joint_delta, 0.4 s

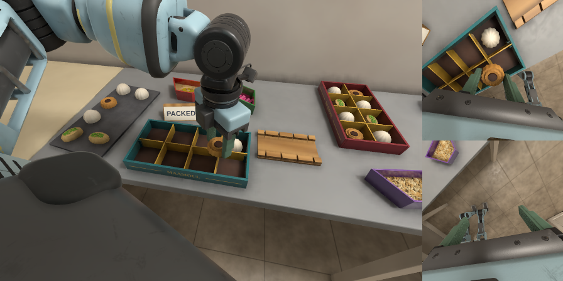R joints 157 65 -90 110 -62 115 -129, 397 -345 274, 0 0 -100, 0 -100 0, 110. L joints -36 133 73 121 104 -83 50, 431 196 88, 0 0 -100, -35 -94 0, 49. Torso joints 366. Base. Camera 193 46 406, 55 39 -74, 58 -81 0

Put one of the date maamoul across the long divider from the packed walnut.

R500501500500500500500500 L479564486481482542545498 B500500500
